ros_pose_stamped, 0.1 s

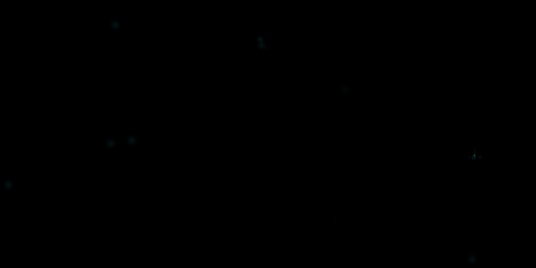R 598 -156 1406, 0 0 -100, 0 100 0, 126, tips 0 -75 145, 23 74 147, 0 74 147, -23 74 147. L 731 125 1269, 83 -19 -53, -22 -98 0, 0, tips 0 0 145, 23 -11 109, 0 -12 108, -23 -11 109. Camera 522 1107 2553, 8 -52 -85, -100 -8 -4
right_pose: {position: {x: 0.5978, y: -0.1564, z: 1.4063}, orientation: {x: 0.001, y: 1.000, z: 0.001, w: 0.001}}
right_gripper: {position: 0.1261}
right_thumb: {thumb_x: 0.0000, thumb_y: -0.0753, thumb_z: 0.1451}
right_index: {index_x: 0.0230, index_y: 0.0736, index_z: 0.1467}
right_middle: {middle_x: 0.0000, middle_y: 0.0736, middle_z: 0.1467}
right_ring: {ring_x: -0.0230, ring_y: 0.0736, ring_z: 0.1467}
left_pose: {position: {x: 0.7310, y: 0.1249, z: 1.2688}, orientation: {x: 0.868, y: -0.095, z: 0.484, w: 0.055}}
left_gripper: {position: 0.0000}
left_thumb: {thumb_x: 0.0000, thumb_y: 0.0001, thumb_z: 0.1449}
left_index: {index_x: 0.0230, index_y: -0.0112, index_z: 0.1087}
left_middle: {middle_x: 0.0000, middle_y: -0.0115, middle_z: 0.1081}
left_ring: {ring_x: -0.0230, ring_y: -0.0112, ring_z: 0.1087}

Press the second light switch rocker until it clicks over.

right_pose: {position: {x: 0.5990, y: -0.1566, z: 1.4058}, orientation: {x: 0.000, y: 1.000, z: 0.000, w: 0.000}}
left_pose: {position: {x: 0.7147, y: 0.1312, z: 1.2679}, orientation: {x: 0.870, y: -0.095, z: 0.481, w: 0.054}}
left_thumb: {thumb_x: 0.0000, thumb_y: -0.0003, thumb_z: 0.1452}
left_index: {index_x: 0.0230, index_y: -0.0104, index_z: 0.1089}
left_middle: {middle_x: 0.0000, middle_y: -0.0114, middle_z: 0.1079}
left_ring: {ring_x: -0.0230, ring_y: -0.0104, ring_z: 0.1089}
